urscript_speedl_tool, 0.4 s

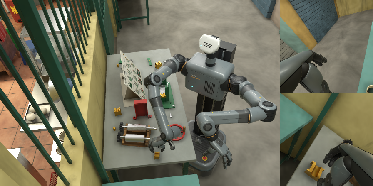R -15 1488 854, 0 100 0, -100 -1 9, 42, tips 17 16 123, 26 74 124, 6 74 123, -13 40 65. L 285 1201 617, -14 98 -11, -84 -5 53, 96, tips 17 13 122, 29 -106 124, 6 -107 124, -18 -107 121. Base. Camera 1547, -7 73 68, 100 9 0

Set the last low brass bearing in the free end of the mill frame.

speedl(in_tool([0.006, 0.003, 0.007, 0.00, 0.00, 0.00]), a=5) # right
rq_move(127) # right
set_thumb([0.000, -0.011, 0.001]) # right
set_index([0.000, 0.008, 0.000]) # right
set_middle([0.000, 0.011, 0.002]) # right
set_ring([0.000, 0.000, 0.004]) # right
speedl(in_tool([0.000, 0.000, 0.000, 0.00, 0.00, 0.00]), a=5) # left
rq_move(0) # left
set_thumb([0.000, 0.000, 0.000]) # left
set_index([0.000, 0.000, 0.000]) # left
set_middle([0.000, 0.000, 0.000]) # left
set_ring([0.000, 0.000, 0.000]) # left
set_base([0.000, 0.000, 0.000])
